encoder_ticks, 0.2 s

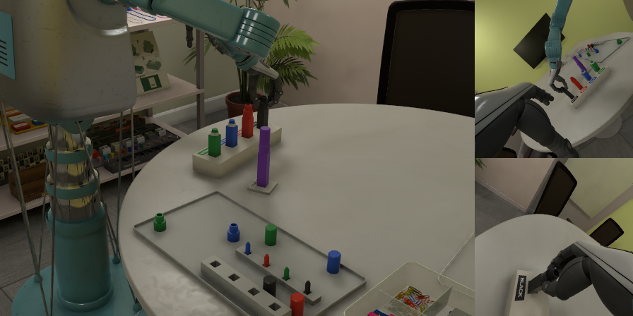R joints 64 58 -89 115 25 -74 95, 465 -286 124, 0 1 -100, 92 -40 0, 20, tips 15 29 124, 22 65 125, 4 64 125. L joints 62 25 -60 88 90 -60 -41, 479 -11 234, 1 -26 -97, -4 97 -26, 96, tips 15 12 123, 21 -106 124, 4 -106 125. Torso joints 351. Base. Camera -721 -1359 747, 64 63 -45, 71 -70 2
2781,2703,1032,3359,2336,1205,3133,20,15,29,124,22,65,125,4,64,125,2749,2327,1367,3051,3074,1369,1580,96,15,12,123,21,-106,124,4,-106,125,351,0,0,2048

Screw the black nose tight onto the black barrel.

2755,2609,1087,3307,2368,990,3325,5,17,44,120,21,55,123,4,60,123,2748,2327,1367,3052,3074,1370,1580,96,15,12,123,21,-106,124,4,-106,125,351,0,0,2048
